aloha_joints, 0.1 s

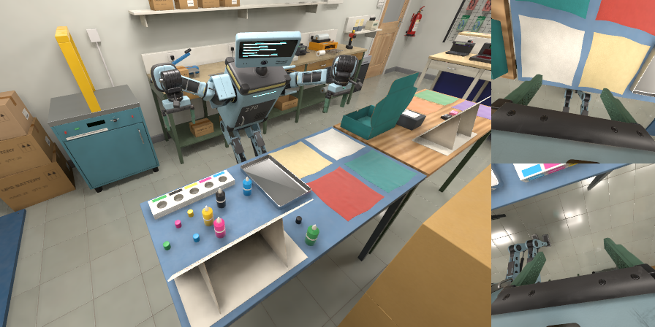R joints 69 119 -23 105 117 -101 3, 302 -560 241, 0 0 -100, 0 -100 0, 110. L joints 137 23 -75 71 -82 115 -129, 573 158 259, 0 0 -100, 0 -100 0, 110. Torso joints 348. Base. Camera 1248 -762 740, -67 39 -63, 51 86 -1
[2.393, 0.403, -1.306, 1.234, -1.434, 2.002, -2.245, 1.00, 1.209, 2.081, -0.399, 1.839, 2.046, -1.760, 0.049, 1.00, 0.348, 0.000, 0.000, 0.000]

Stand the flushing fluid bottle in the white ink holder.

[2.393, 0.402, -1.306, 1.233, -1.434, 2.002, -2.245, 1.00, 1.208, 2.080, -0.399, 1.838, 2.046, -1.760, 0.048, 1.00, 0.348, 0.014, -0.023, -0.014]
